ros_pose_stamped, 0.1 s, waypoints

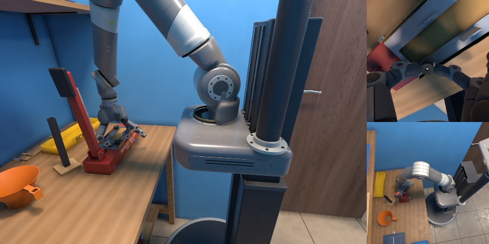R 462 -113 79, 0 0 -100, -67 -75 0, 21, tips 0 -24 157, 30 114 165, 0 21 159, -30 115 165. Base. Camera 85 561 511, 11 -90 -43, -99 -12 -1
pose: {position: {x: 0.4616, y: -0.1130, z: 0.0794}, orientation: {x: -0.934, y: 0.356, z: -0.001, w: 0.001}}
gripper: {position: 0.0212}
thumb: {thumb_x: 0.0000, thumb_y: -0.0239, thumb_z: 0.1570}
index: {index_x: 0.0303, index_y: 0.1142, index_z: 0.1651}
middle: {middle_x: 0.0000, middle_y: 0.0206, middle_z: 0.1592}
ring: {ring_x: -0.0303, ring_y: 0.1148, ring_z: 0.1647}
base: {forward: 0.0000, left: 0.0000, turn_left: 0.000}

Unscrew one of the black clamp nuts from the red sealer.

pose: {position: {x: 0.4612, y: -0.1128, z: 0.0784}, orientation: {x: -0.869, y: 0.494, z: -0.001, w: 0.001}}
gripper: {position: 0.0251}
thumb: {thumb_x: 0.0000, thumb_y: -0.0252, thumb_z: 0.1570}
index: {index_x: 0.0303, index_y: 0.1149, index_z: 0.1646}
middle: {middle_x: 0.0000, middle_y: 0.0222, middle_z: 0.1591}
ring: {ring_x: -0.0303, ring_y: 0.1154, ring_z: 0.1641}
base: {forward: 0.0006, left: 0.0000, turn_left: 0.000}
